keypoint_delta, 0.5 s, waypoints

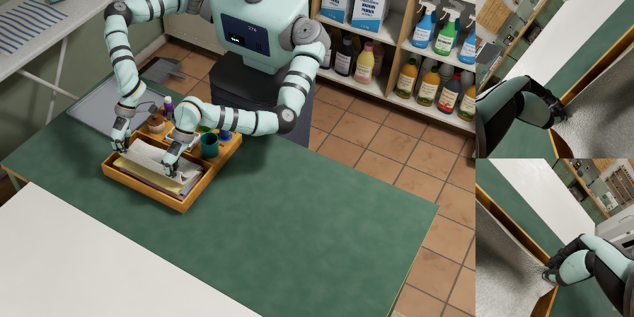R -378 1237 1159, 0 100 0, -52 0 -86, 0, tips 13 29 105, 18 42 105, 6 42 106. L -216 1236 1061, 0 100 0, 52 0 85, 0, tips 13 -29 105, 18 -42 105, 5 -42 105. Base. Camera 1333, -1 74 67, 100 2 0

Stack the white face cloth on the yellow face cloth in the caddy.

R490521485500500499500499499t503527488i499485492m498491495 L491522484498500495503500503t503474488i498516492m499507496 B500500500
